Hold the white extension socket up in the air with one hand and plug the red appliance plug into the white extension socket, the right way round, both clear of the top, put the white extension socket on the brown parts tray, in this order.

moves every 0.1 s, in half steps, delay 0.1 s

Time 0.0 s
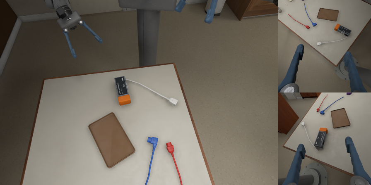C559 R442634388550561438418509443124e367615498 L550592385465582455439517578124e642584407

hold
R509504496 L500508490502498501500
R522508490500498500500 L496520476504492501500
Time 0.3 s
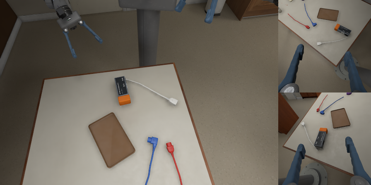C559 R442634388550561438418509443124e367615498 L550592385465582455439517578124e642584407

R547516480500496502500 L494538452507486504500
R569522471499492502500 L491556430512478505500
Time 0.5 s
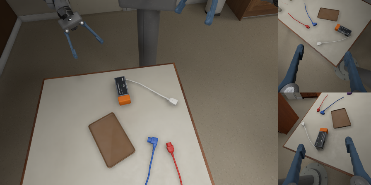C559 R443635388550561438419509443124e367615497 L550594383466583455438516577124e642585407

R592526463499490502500 L488572410515472509500
R608528455499488502500 L487582396516466508500
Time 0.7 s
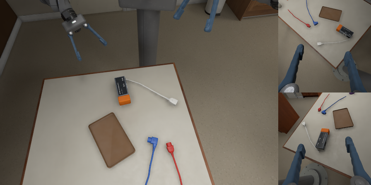C559 R449637385551561439420509441124e367617492 L549598377467584456433512573124e642587406

R618526453499486502500 L485588390517464510500
R624524451499486504500 L487588388517464510500
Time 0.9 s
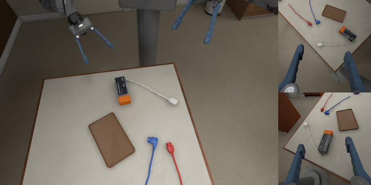C559 R457639382553561441422508438124e370624483 L548604369469585457427507568124e640590405

R624520451499486504500 L486590386517464510500
R624520451499488504489 L486588386516464508490
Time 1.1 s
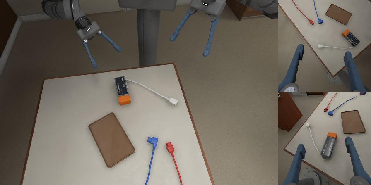C559 R467641378554561443424507435124e375631473 L547611360471586459420502560124e638594403

R621520450499488502500 L485590386516462508500
R622522452499488502479 L485588386515462509478
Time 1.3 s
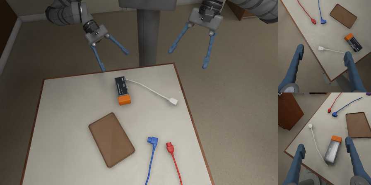C559 R476643374556562444426506433124e381636462 L546618351472588461415497552124e635598401

R622524452499488502500 L485588386515462511500e447556470
R622526452499488504468 L486590386515464511488
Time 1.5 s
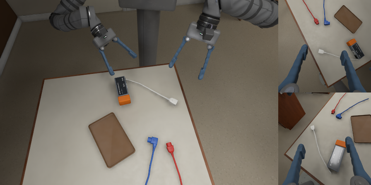C559 R486644370557562446428506430124e387639453 L545625343474589462410492543102e632601398

R622530452497488505500 L486590386517464510500
R620534452497488505460 L485590386517464510488e439536468
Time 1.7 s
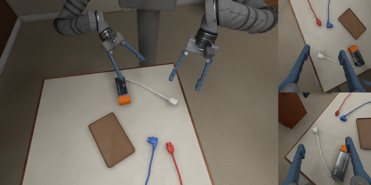C559 R495647366558563448431505428119e394642445 L544632334475590464407488534090e627606395

R616540453499488502475 L485590388516464508500e436526466
R614546453499488502489 L483592389515464509488e432520467
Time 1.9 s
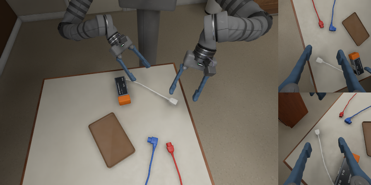C559 R505649363559563449433503426083e401643438 L543639325476591467404484524078e622609393

R612552454499488502500 L485592388515464509500e428520466
R611558456499488502492 L484594391515464509488e420520466
